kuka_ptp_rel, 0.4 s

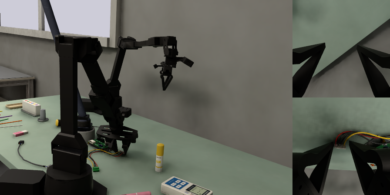R joints 69 -2 143 -1 10 -2, 179 -154 17, 17 45 -88, -95 31 -2, 32. L joints 51 21 60 1 101 51, 341 116 226, -4 2 -100, 0 100 2, 66. Camera 263 -1282 483, 0 98 -22, 100 1 6

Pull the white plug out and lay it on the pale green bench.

R: PTP_REL {A1 -0.05, A2 -5.13, A3 -0.22, A4 2.23, A5 8.06, A6 -2.48}
R: GRIP(66.0)
